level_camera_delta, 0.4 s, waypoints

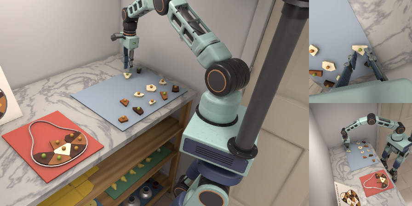R -82 650 1276, -1 100 0, -57 0 82, 30. Base. Camera 719, 5 56 82, 100 -10 0

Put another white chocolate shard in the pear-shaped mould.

R499526499500500500500
